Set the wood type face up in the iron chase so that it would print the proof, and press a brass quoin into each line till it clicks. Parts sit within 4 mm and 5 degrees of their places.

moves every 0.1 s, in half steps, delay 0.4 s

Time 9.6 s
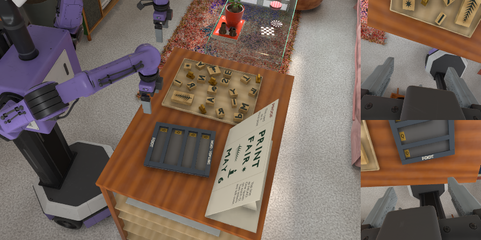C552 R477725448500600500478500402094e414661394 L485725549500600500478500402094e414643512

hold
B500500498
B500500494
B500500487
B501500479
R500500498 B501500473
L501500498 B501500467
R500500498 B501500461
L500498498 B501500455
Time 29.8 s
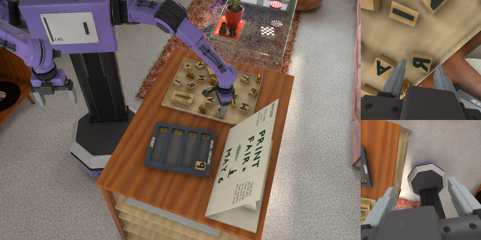C552 R401706431500600500400500493094e331642476 L551779483500600500520500402052e495660486

L500502500500500500460
L500500500500500500460
L500500500500500500490
L500494500500500500490
L500470500500500500490
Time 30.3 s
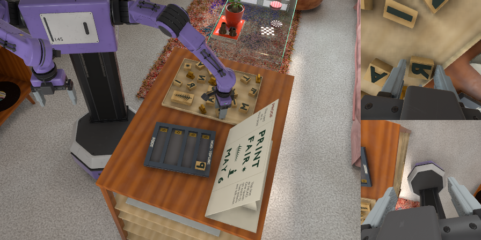C552 R401706431500600500400500493094e331642476 L551784483500600500520500402039e498663486

L500446498500502500500
L496436491500510500500e471462499
L491442480500520500500
L482458459500538500500
L474472436500558500500
L467486413500578500500
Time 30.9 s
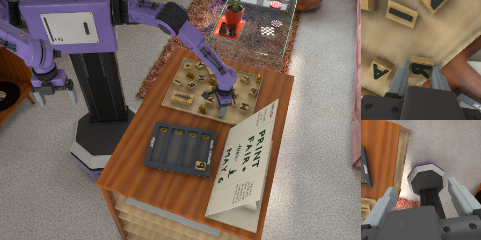C552 R401706431500600500400500493094e331642476 L551778482500600500519500402039e495658487

L460494396500592500500
L455498390500600500500e474512478
L454500386500604500500
L454500386501606498500
L456500385503606495500
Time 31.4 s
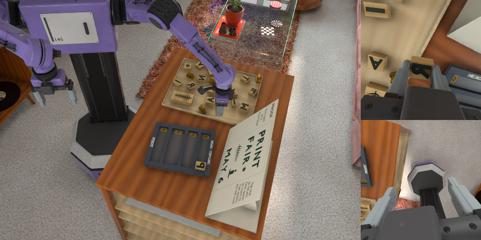C552 R401706431500600500400500493094e331642476 L546770470500600500480500402039e488655485

L458500387504604493500
L458498387504602493500
L460502393502596491500e475534475
L462506404500588492500e478534477
L471514423498570492500
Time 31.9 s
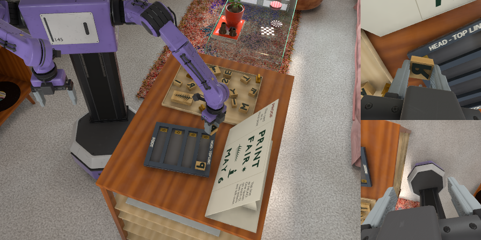C552 R401706431500600500400500493094e331642476 L536770445502600501415502447039e483660479

L480516443498550492500
L489514470499528494500
L495508487
hold
hold
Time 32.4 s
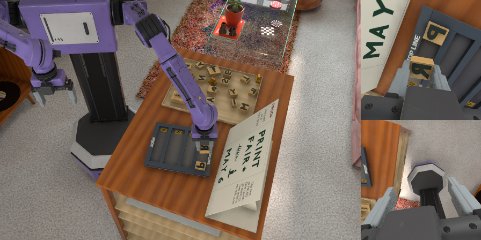C552 R401706431500600500400500493094e331642476 L528772424508600499401508511039e479667474

hold
L500514502500500500500
L500528500
L498532500
L498526499
L494518499
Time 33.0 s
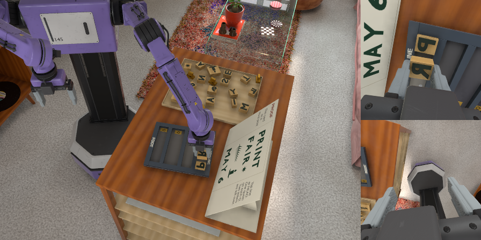C552 R401706431500600500400500493094e331642476 L527773421510599498403510520039e478669474

L494514499499500504500
L495514497501502512500
L499518494503500520500
L501516496504500517500
L500510498502500510510
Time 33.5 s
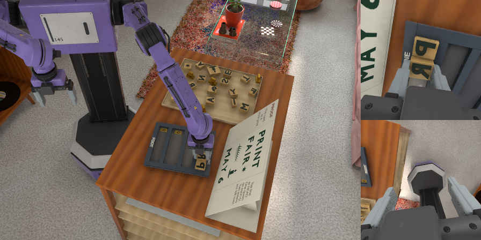C552 R401706431500600500400500493094e331642476 L526779421510599498403510520039e479672473

L500502498500500502507
hold
hold
L502496500
L502480501
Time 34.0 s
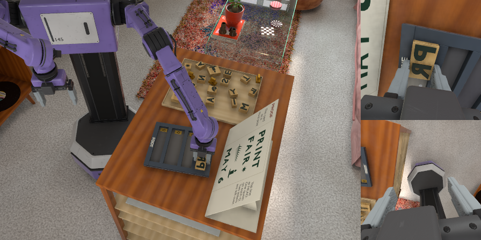C552 R402706431500600500400500493094e331642476 L526782420500600500402500520049e484678474

L501458504
L506446515500492500500
L513444530500482500506
L528458557500464500500
L540472581500448502500
